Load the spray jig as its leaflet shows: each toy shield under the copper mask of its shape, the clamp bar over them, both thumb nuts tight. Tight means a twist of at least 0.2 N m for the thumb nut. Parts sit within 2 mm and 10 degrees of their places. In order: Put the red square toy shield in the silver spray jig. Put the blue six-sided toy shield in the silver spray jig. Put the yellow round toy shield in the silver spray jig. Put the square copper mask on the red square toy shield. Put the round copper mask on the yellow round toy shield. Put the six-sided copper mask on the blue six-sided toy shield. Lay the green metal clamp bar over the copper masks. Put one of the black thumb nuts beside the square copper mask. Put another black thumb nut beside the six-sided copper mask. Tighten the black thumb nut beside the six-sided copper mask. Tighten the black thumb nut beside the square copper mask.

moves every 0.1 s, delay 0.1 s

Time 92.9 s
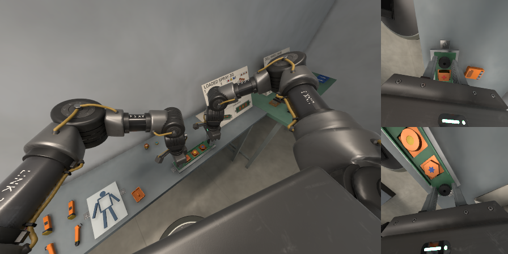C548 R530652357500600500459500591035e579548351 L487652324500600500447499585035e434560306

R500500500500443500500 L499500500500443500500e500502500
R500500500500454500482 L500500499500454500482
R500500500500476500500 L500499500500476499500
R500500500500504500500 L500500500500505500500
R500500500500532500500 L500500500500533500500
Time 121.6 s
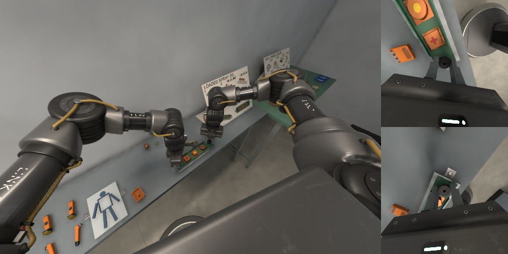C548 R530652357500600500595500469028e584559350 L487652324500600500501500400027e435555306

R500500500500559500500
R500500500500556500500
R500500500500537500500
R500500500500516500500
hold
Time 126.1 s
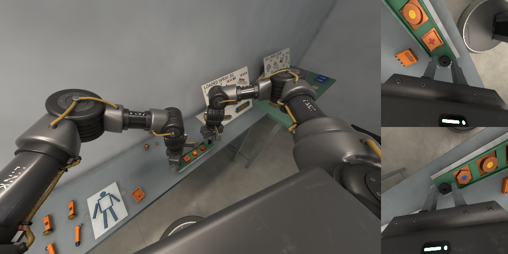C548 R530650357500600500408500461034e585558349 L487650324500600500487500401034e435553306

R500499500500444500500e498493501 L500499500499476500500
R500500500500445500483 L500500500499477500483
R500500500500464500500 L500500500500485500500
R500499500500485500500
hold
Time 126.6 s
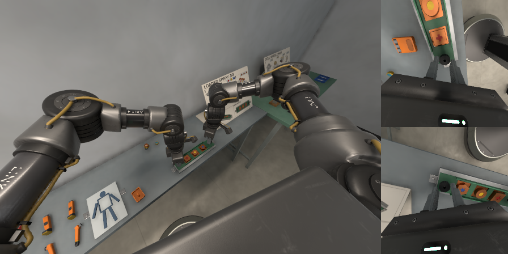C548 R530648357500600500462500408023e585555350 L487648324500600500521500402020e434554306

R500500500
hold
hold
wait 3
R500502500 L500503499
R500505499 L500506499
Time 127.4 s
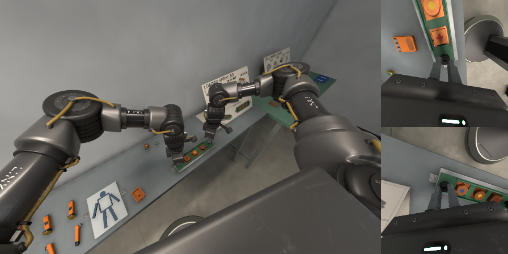C548 R530648357500600500464500407017e584555350 L487648324500600500521500402017e434554306

R500507499 L500508499
R500508499 L500508500
R500512500 L500511500
R500515500499501500500 L500514500500501500500
R500515500499508500500e496505501 L500515500499507500500
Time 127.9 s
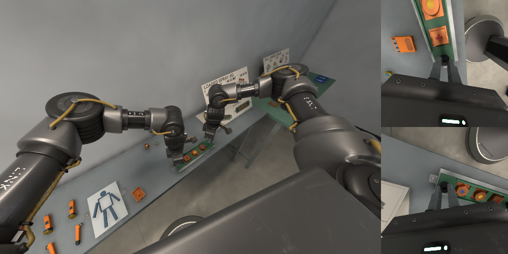C548 R530650358500600501464501407016e584556351 L487650325500600501521501402016e435555307

R500515500499515500500e499506500 L500515501499515500500
R500515500499520500500 L500515501499520500500
R500515500499519500500 L499515501500519500500
R499515500499513500500 L498515501500513500500
hold
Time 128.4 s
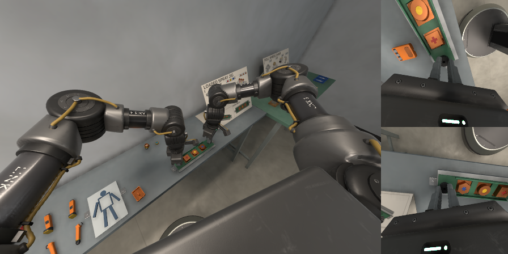C548 R530649359500600500444500417016e584556352 L487650325500600500499500400017e436554308

hold
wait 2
R499517501 L498512501
R498519502 L498508501
R498520502 L498505501
R498522502499503500500 L498503502
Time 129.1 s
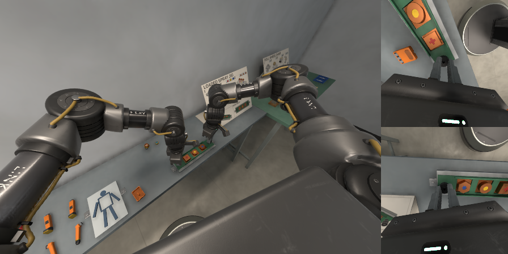C548 R530649358500600500440500420016e584556352 L487649325500600501494501400016e436553308

R498522502499510500500 L498502502
R498522502499517500500
R498522502499522500500
R498522503500524500500 L499502504
R498522503500524500500
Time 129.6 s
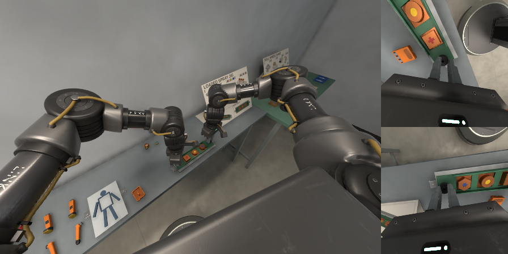C548 R530649359500600500425500434016e584557352 L487649325500600501494501400017e435553308

R498522503499523500500
R498522503499515500500
R499522503
hold
hold
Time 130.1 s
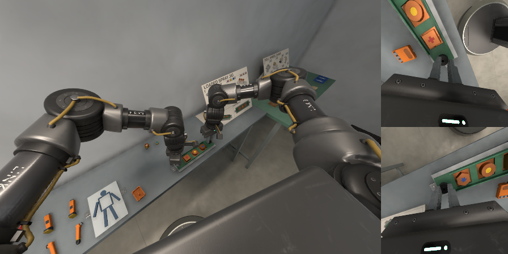C548 R529649358500600500412500453016e584559352 L487649325500600501494501400017e435553308

hold
hold
L500503506
L500504508
hold
L500504506
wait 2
R500516504 L499508505
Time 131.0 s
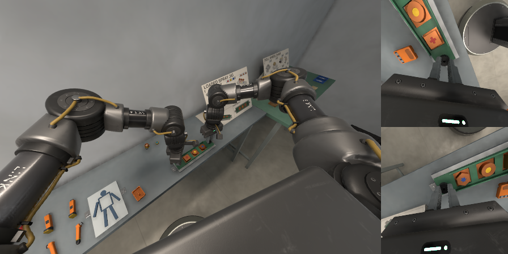C548 R529649359500600500412500453017e584559352 L487650326500600501494501400017e436553308

R500510504 L499511506
R500503504e498496501 L499515506
R500497504e499489501 L499518506
R499496504500501500500e498490501 L498522506
R500504503500500500500e500502500 L500502503499500500500
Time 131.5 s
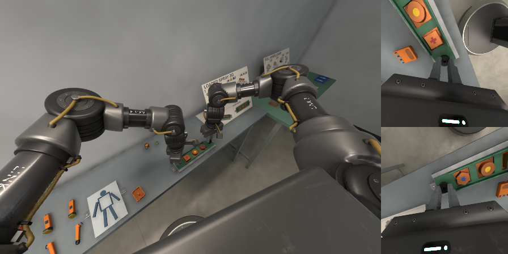C548 R530648358500600500411500454017e584556352 L487649325500600500494500400016e436553308

R500508503
hold
R500501502500500500500
hold
R499501501 L499502500
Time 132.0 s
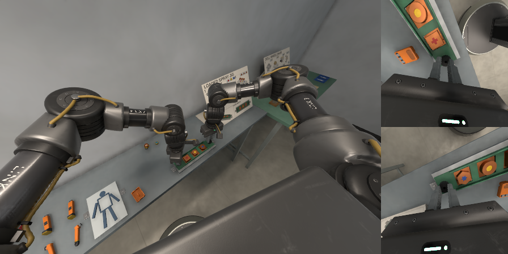C548 R530649357500600499411500454017e584556350 L487649325500600499494499400017e436552307

R499499501 L499501499
R499497501 L498501498
L498504498
R500498500 L497508497
L497512498500500500500
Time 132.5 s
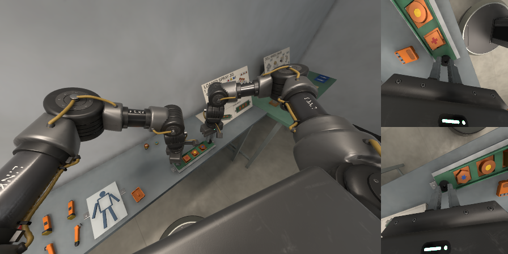C548 R529648357500600499411500454017e584556350 L487649325500600500494500400017e436552306

L496515498
R499502501 L496516498
hold
hold
hold
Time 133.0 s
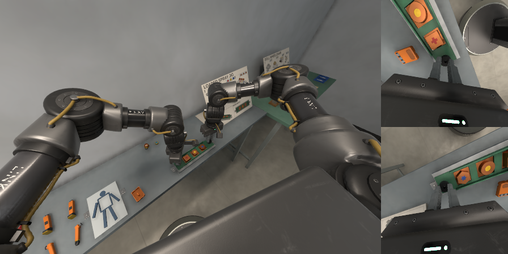C548 R529648358500600500411500454017e584556351 L487649325500600500494500400017e435553307

hold
hold
R498501502
R498501503
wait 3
L496518498
L495519497
L495521497
L495523497499501501500
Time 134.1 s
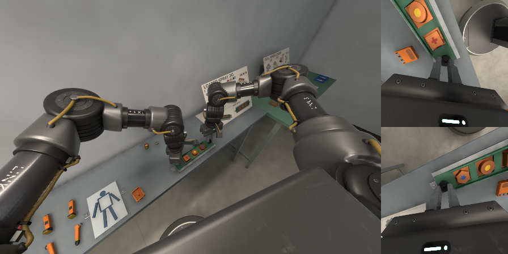C548 R529648358500600500411500454017e583556351 L486649325500600500494500400017e435553307

L499501502500500500500
hold
hold
hold
hold
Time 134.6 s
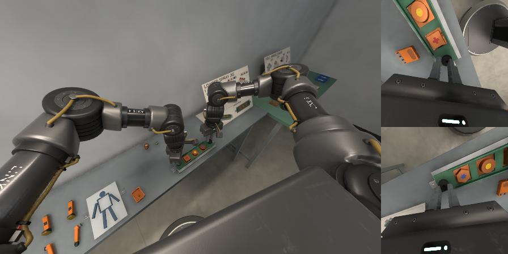C548 R529648358500600499411500454017e584556350 L487649325501600500494500400017e436552306

L500499497
L500499495
L499503495
L499508497
L498512497
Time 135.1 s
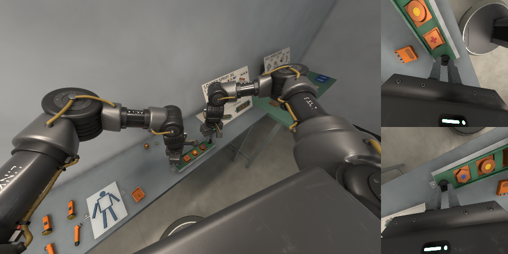C548 R529648358500600499411500454017e584556350 L487649324501600500494500400016e435552306

L497516497499502500500
L497516498499509500500
L497516498499517500500
L497516498500522500500
L496516498500523500500
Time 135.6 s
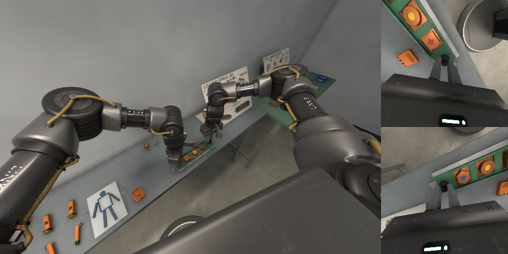C548 R529648358500600500411500454017e583556351 L487649324501600500480500402016e435552307

L495516499499523500500
L495516500499522500500
L494516500500515500500
hold
L495516501
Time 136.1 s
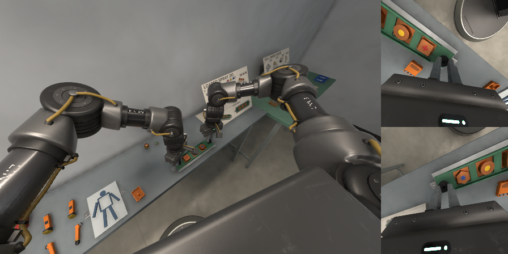C548 R529648358500600500411500454017e583556351 L487649324501600500450501413016e436549307

hold
hold
R499490503501500500500e501487500 L495507501499501501500
R501477503503500500500e503474499 L495496501
R508463501506500501500e513461495 L496479500502501499500
R518456496509500501500e524459490 L499461496505500497500
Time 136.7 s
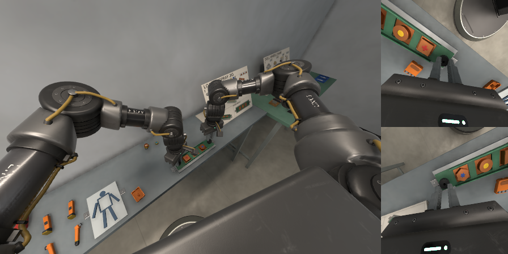C548 R529644358500600502411501454017e584551350 L486649323500600500449500414017e436549306

R530458492512500502500e536465484 L501455484508500496500
R537466491512500502527e540469480 L503459474509500496527
R535476494512500502500e536477480 L502468469509500495500
R525483497511500501500e527488485 L501475471509500495500
R513491499507500500500 L500481475509500495500
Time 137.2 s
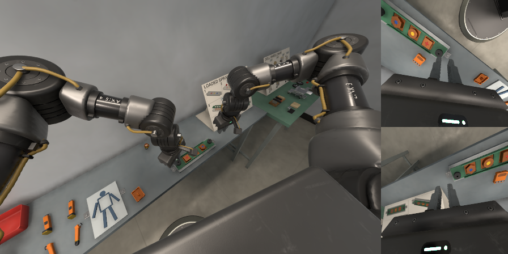C548 R543625356497598521411507455017e600534342 L487630315507599513450515415021e427534304

L501485481509500495500
L501492489
R500501500
hold
L500501500
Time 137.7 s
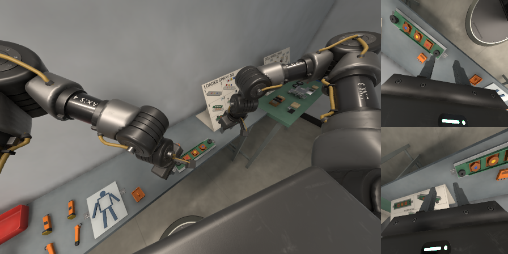C548 R547622355497596527411509455044e605533340 L487623307514596524451528417044e425529302

hold
hold
hold
hold
hold
hold
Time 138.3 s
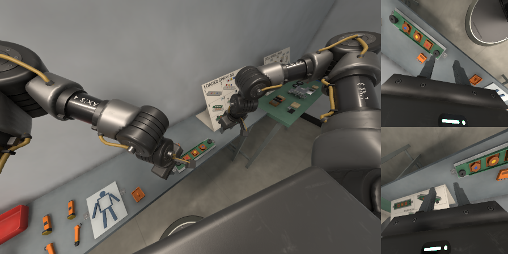C548 R547622355497596527411509455044e604533340 L487623307513596524451527417044e425529302

L500500499
R501500499 L500499497
R502500498 L500499496
L500499497
hold
hold
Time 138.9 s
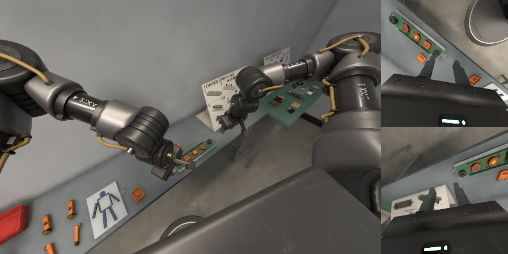C548 R547622354497596527411509455044e605533340 L487623305513596524451527417044e425529302

hold
hold
hold
hold
hold
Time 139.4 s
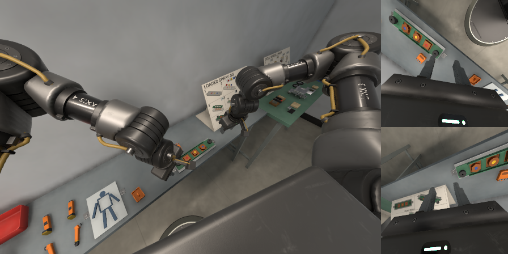C548 R547622354497596527411509455044e605533340 L487623305513596524451527417044e425529302

hold
hold
hold
hold
hold
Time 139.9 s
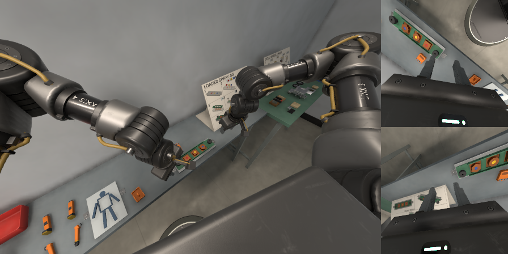C548 R547622354497596527411509455044e605533340 L487623305513596524451527417044e425529302

done
